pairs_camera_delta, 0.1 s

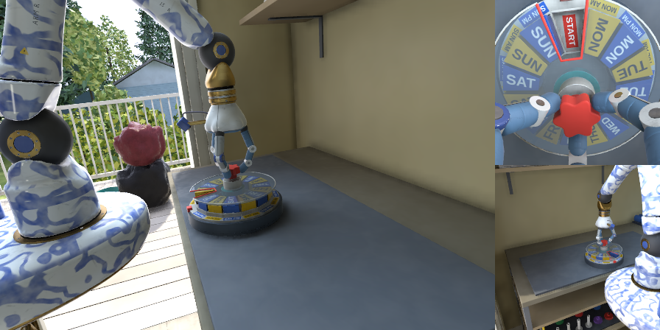R -37 9 664, 10 95 29, 31 -31 90, 32, tips 0 -25 146, 21 11 146, -20 12 145. Base. Camera 318, -10 -95 -29

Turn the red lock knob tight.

position x=+0 y=-1 z=+0 rotation rx=+2.9 ry=+25.4 rz=+7.7 grip=-15 thumb thumb_x=+0 thumb_y=+23 thumb_z=-11 index index_x=-28 index_y=-15 index_z=-17 middle middle_x=+26 middle_y=-16 middle_z=-16 | base forward=+0 left=+0 turn_left=+0.0
